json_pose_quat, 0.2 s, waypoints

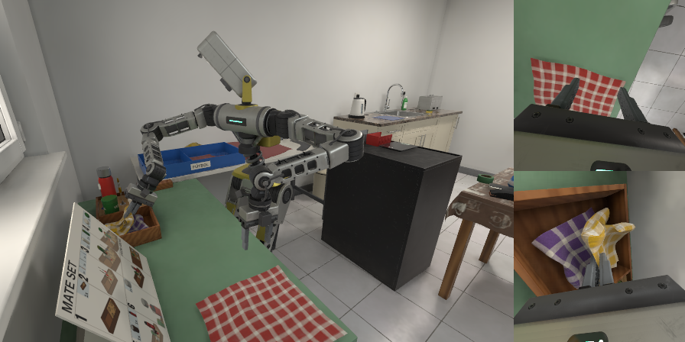R 544 -198 79, 58 -21 -78, 74 -26 62, 4. L 401 342 118, 8 -3 -100, -94 34 -9, 70. Base. Camera 902 746 592, -73 -58 -35, -62 78 -1
{"right": {"position": [0.544, -0.198, 0.079], "rotation": [0.268, 0.772, 0.544, 0.189], "gripper": 0.004}, "left": {"position": [0.401, 0.342, 0.118], "rotation": [0.027, -0.573, 0.818, -0.035], "gripper": 0.070}, "base": [0.000, 0.000, 0.000]}

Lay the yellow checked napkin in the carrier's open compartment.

{"right": {"position": [0.532, -0.193, 0.073], "rotation": [0.255, 0.777, 0.546, 0.182], "gripper": 0.006}}
